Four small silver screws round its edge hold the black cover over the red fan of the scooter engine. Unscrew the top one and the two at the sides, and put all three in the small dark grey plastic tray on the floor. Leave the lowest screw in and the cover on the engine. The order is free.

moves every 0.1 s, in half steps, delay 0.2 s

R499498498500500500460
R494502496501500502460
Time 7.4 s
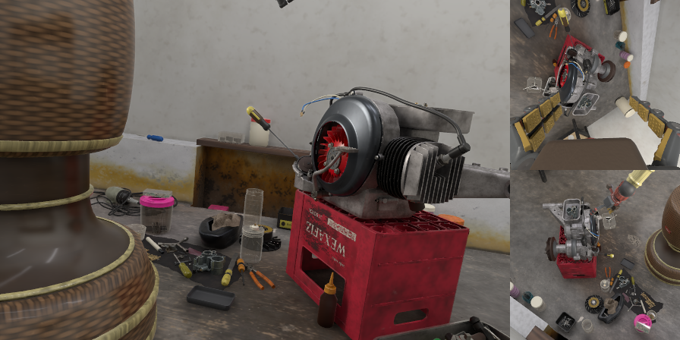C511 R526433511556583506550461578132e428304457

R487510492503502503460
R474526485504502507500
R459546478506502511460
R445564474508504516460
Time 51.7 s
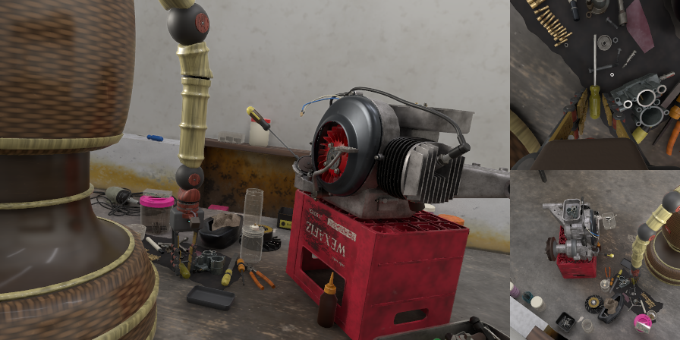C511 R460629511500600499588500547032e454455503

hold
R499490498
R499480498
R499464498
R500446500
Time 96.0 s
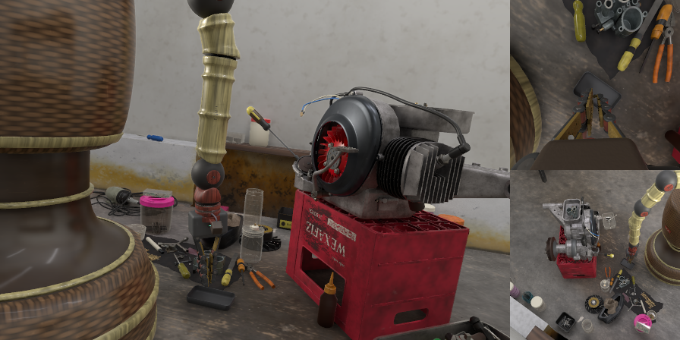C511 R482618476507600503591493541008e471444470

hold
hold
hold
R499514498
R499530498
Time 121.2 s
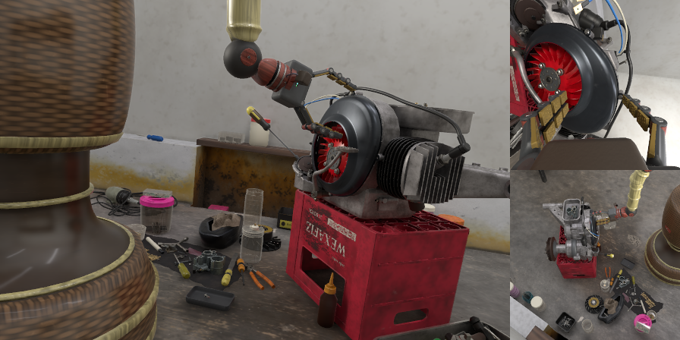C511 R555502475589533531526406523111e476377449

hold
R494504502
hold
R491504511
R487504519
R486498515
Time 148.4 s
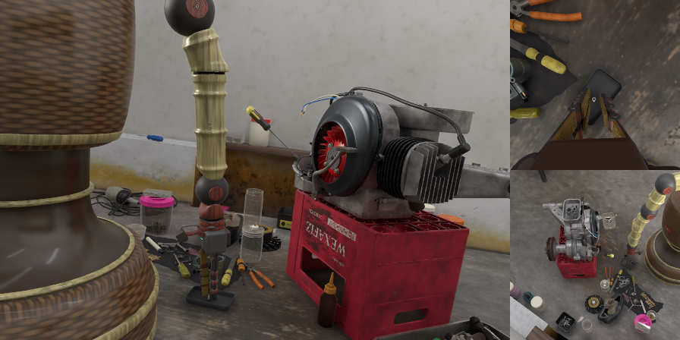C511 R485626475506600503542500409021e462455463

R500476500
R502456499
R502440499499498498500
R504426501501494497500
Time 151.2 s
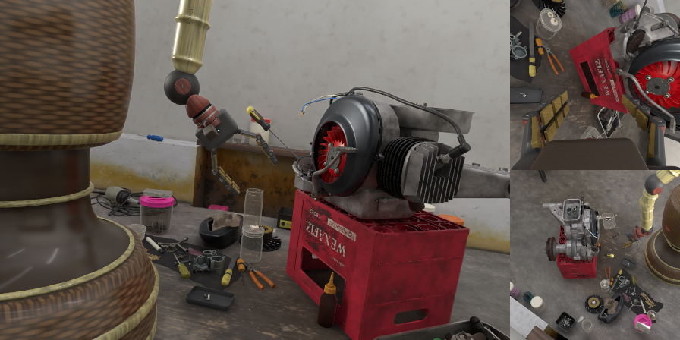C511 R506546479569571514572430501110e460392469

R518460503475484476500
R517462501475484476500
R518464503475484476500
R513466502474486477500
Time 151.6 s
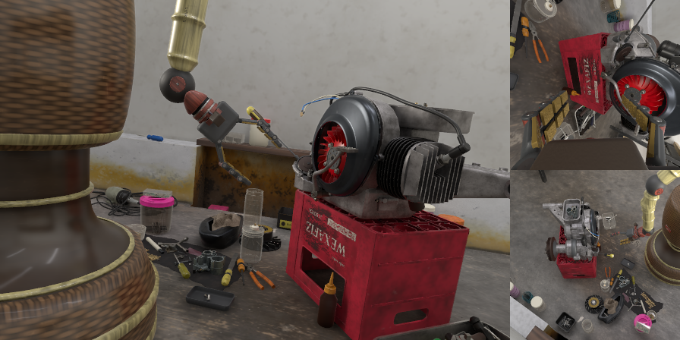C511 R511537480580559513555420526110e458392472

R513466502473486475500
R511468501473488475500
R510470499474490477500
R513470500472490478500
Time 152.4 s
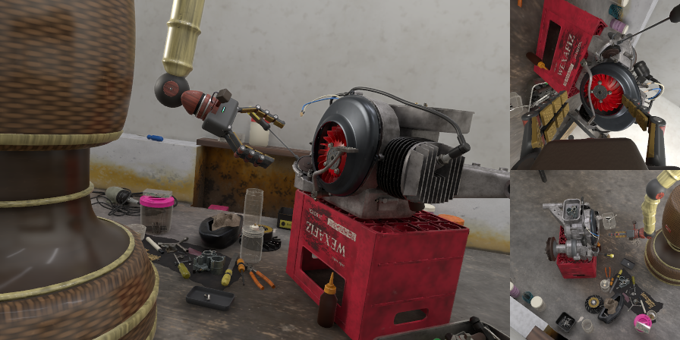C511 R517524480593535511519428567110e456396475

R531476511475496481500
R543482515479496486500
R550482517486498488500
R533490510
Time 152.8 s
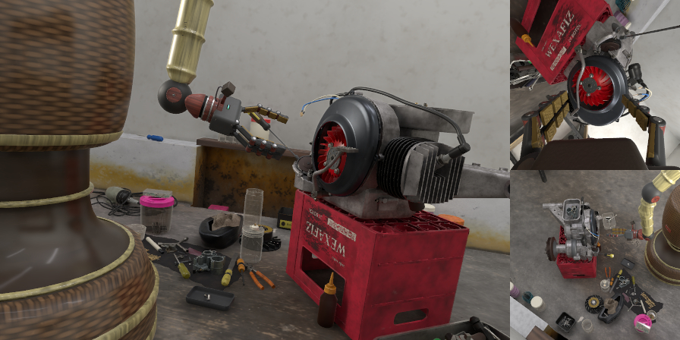C511 R523520482597523509506442581110e462399479

hold
R500496500500500500500
hold
R503496503
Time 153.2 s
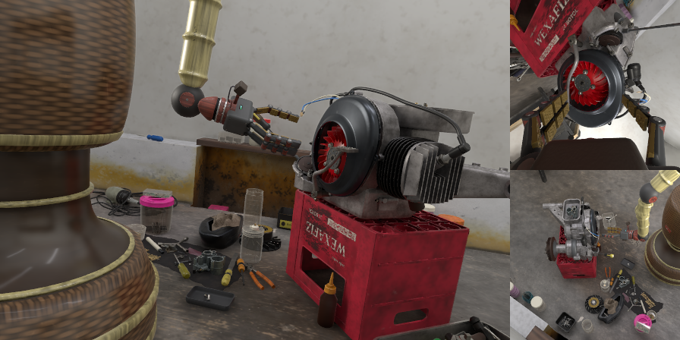C511 R529518484598520509504446584110e463400479

R526494515
R550490530
R554484535
R540484533
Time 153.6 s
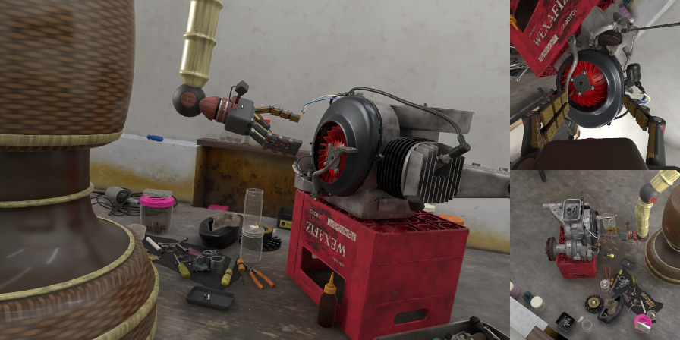C511 R533518487598520509503446584110e465399480

R525486525
R512488517
hold
R501496502
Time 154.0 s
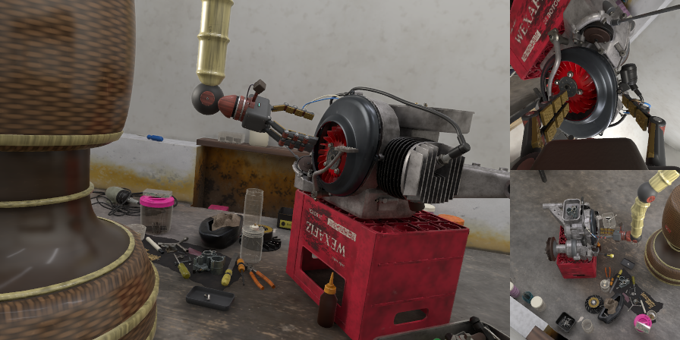C511 R541516493598520509503446584110e466397482

hold
hold
hold
hold
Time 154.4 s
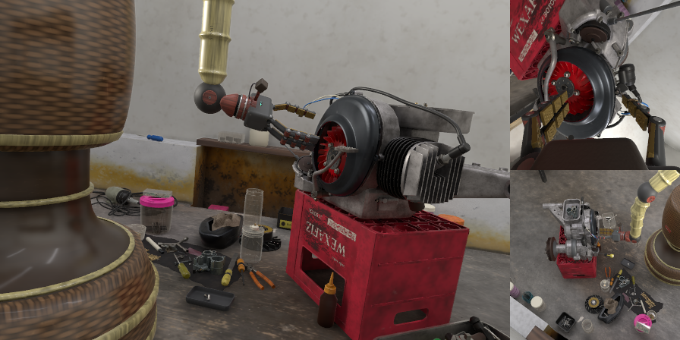C511 R541515494598520509503446584110e466397482

hold
R499498498
R503500495
R506502494497498499500
R508504493
R506504494
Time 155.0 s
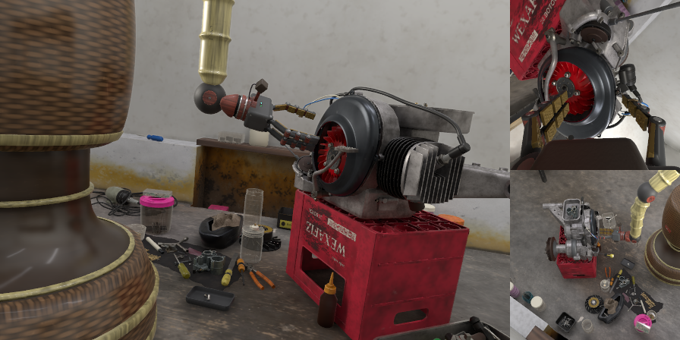C511 R542516493598520509503446584110e466398481

R507504496
R508500498
R507498502
R508496504
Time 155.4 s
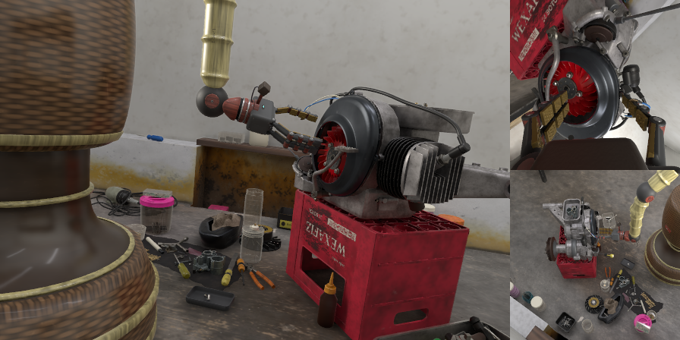C511 R543518492598520510502447584110e467400480

R507496502
R509496501
R507496502
R508496504
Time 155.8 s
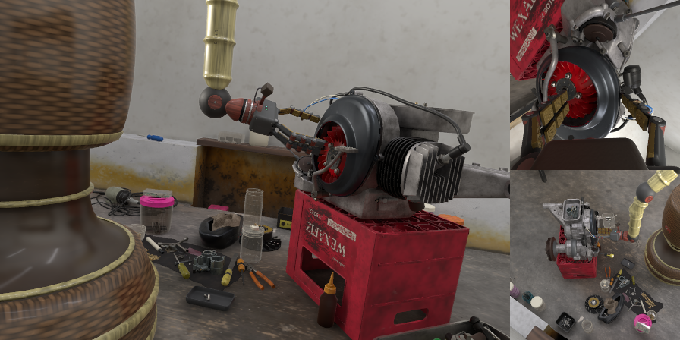C511 R545517493598520510502447584110e468400480

R507496502
R499496498
hold
hold
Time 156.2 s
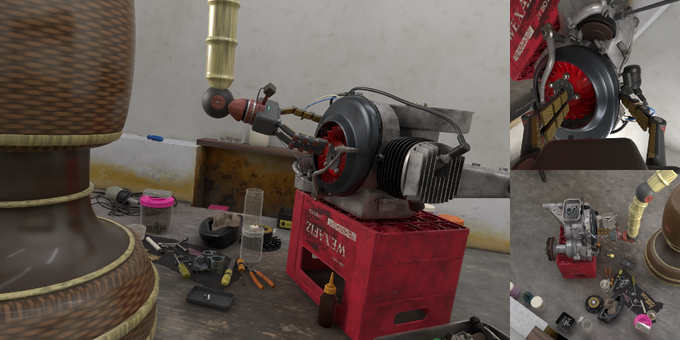C511 R546517494598519510502446584110e468400479

hold
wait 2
R495492504
R492490507
R500488506
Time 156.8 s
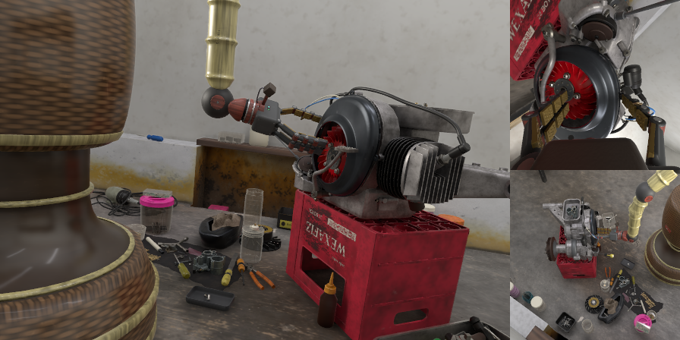C511 R546517494598520510502447584110e468399480

R509492503
R511498496
R506508487
R501514491
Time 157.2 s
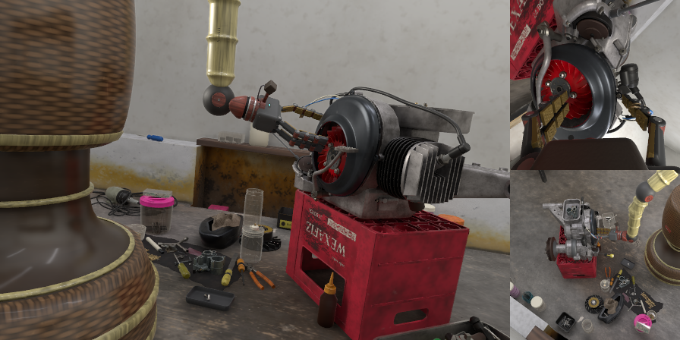C511 R547516495598519510502446584110e468399480

R500516500
R498516501
hold
hold
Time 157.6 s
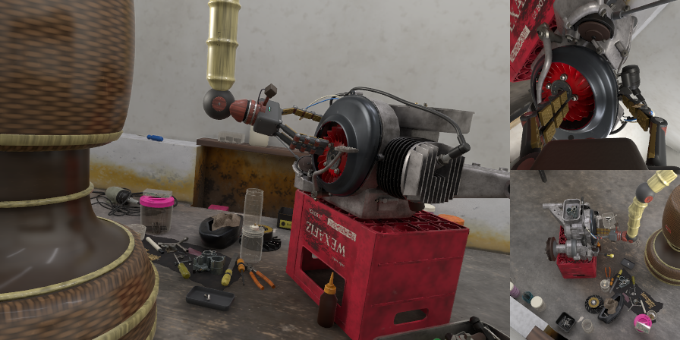C511 R547518495598518511501445584112e469402480

hold
hold
R500504494
hold
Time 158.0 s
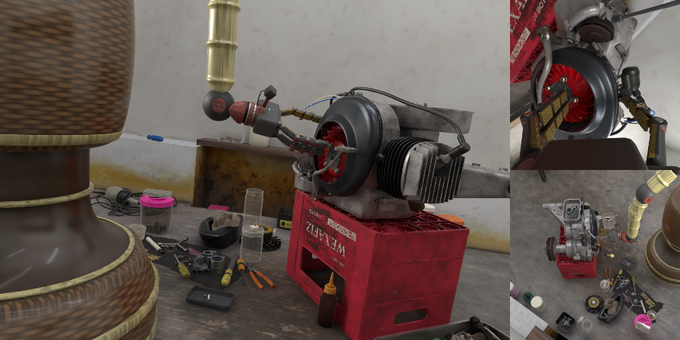C511 R547518495598518511501446584112e469402480

R500506494
R497514499
R496518506
R492510509
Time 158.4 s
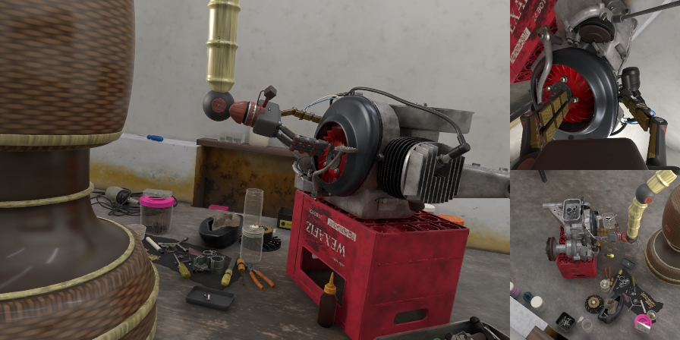C511 R547519495598518511501445584112e468402480

R492498507
R500476494
R507466483
R508482480
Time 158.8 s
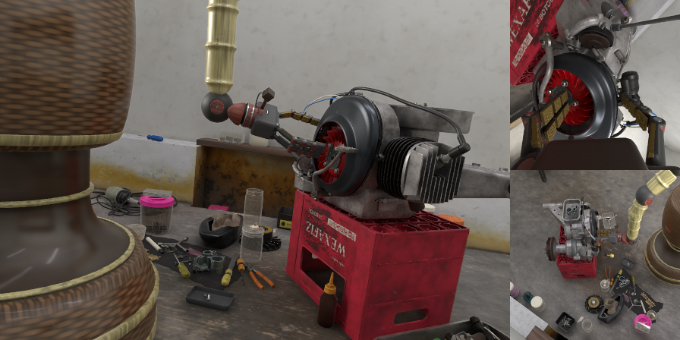C511 R546518496598519510502446584110e468401481

R506502485
R503514495
R499520503
R494526508
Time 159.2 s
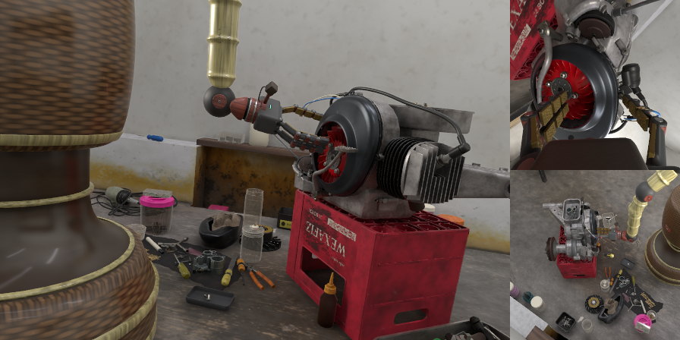C511 R547517494598519511501446584112e469400479

R493526511
R492510509
R493492504
R501472496
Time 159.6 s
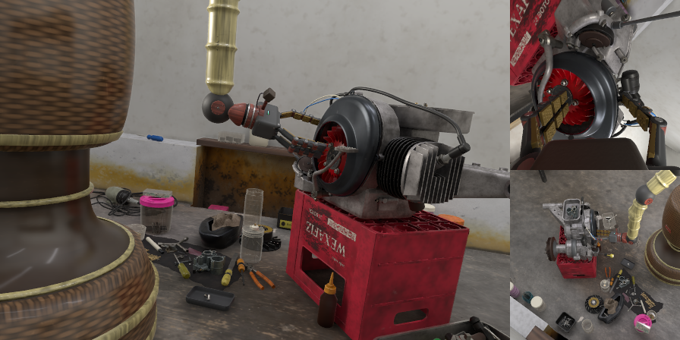C511 R546521496598519510502446584110e468403481

R505468484
R508484480
R506502485
R503512495
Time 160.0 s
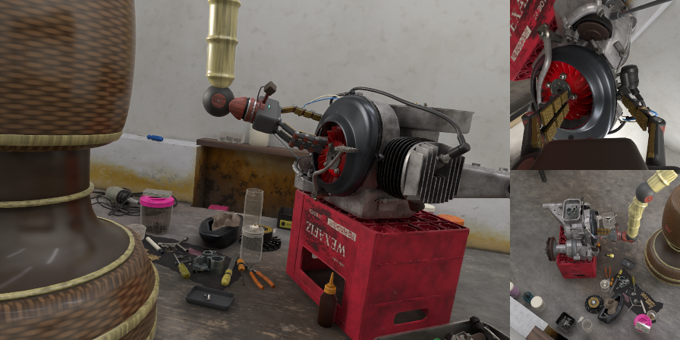C511 R547516494598520510502446584110e469399480

R499518503
R496526508
R494524508
R492510507
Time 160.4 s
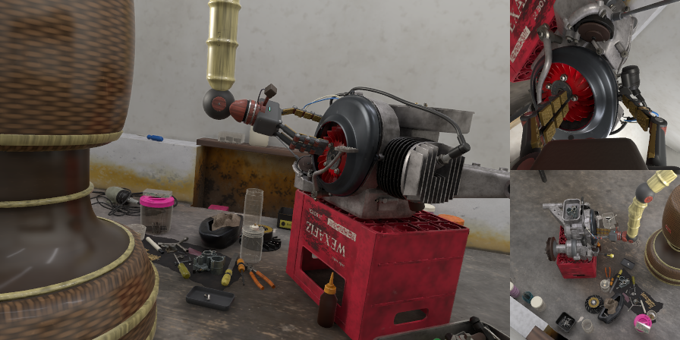C511 R547519495598518511501446584112e469402480

R493492504
R499474496
R506468485
R508484480
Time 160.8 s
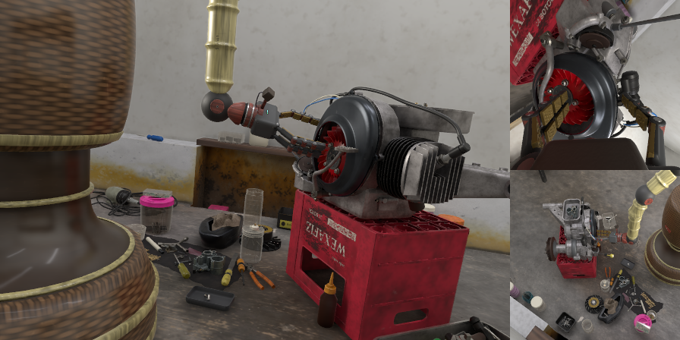C511 R546518496598519510502446584110e468401482

R508502485
R502512493
R498518501
R494526508
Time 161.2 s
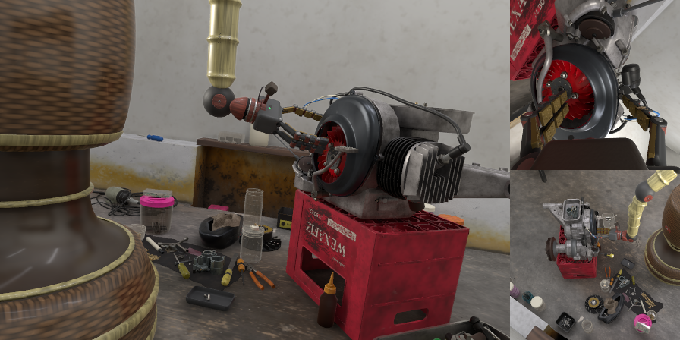C511 R547517494598519511501446584111e469400479

R493528511
R492510509
R493492504
R499472496
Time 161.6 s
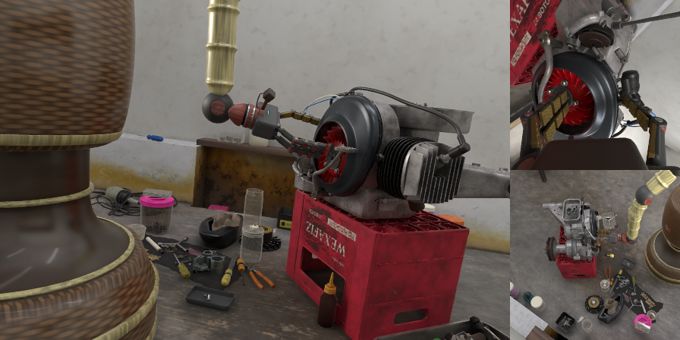C511 R546521496598519510502446584110e468403482

R505470484
R508484480
R508502485
R503512495
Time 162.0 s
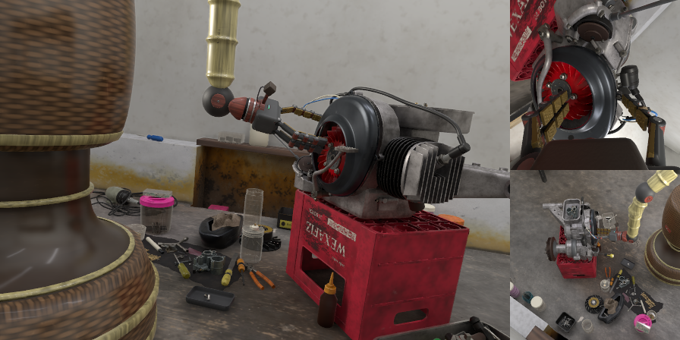C511 R547516494598520510502447584110e469399480

R498516501
hold
R499510498
hold
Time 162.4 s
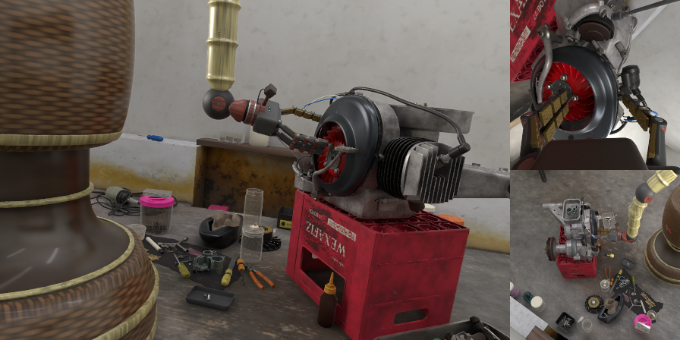C511 R547518495598518511501446584112e469401480

hold
hold
hold
R500504494
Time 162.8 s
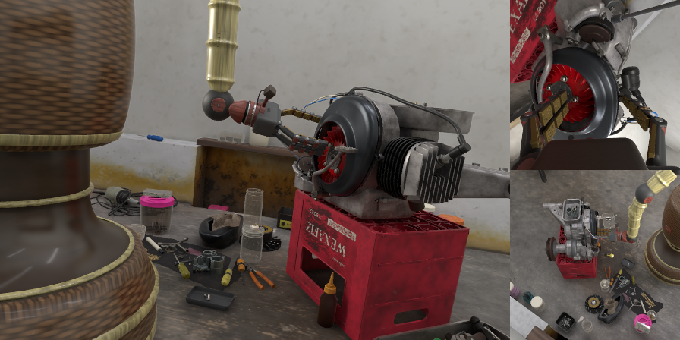C511 R547518495598518511501446584111e469401480

R500506494
R499512498
R495518504
R492514509
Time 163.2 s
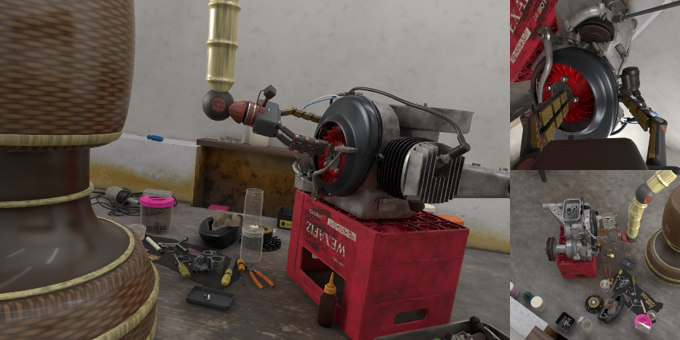C511 R547518495598518511501446584112e469402480

R490500508
R497480497
R506466485
R508480480
